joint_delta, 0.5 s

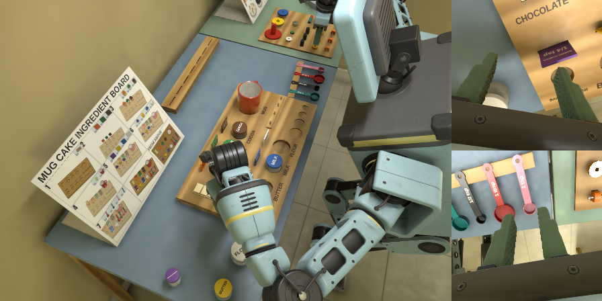R joints 123 79 -62 127 -73 112 -132, 368 -371 145, 1 0 -100, 6 -100 0, 26. L joints 123 69 -74 118 99 -105 14, 434 343 96, -1 0 -100, -59 -81 1, 65. Torso joints 321. Base. Camera 277 747 941, 22 -54 -81, -93 -37 -1

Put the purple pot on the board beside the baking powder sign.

R499500499500499500500500 L488556486333442506163500 B500500500
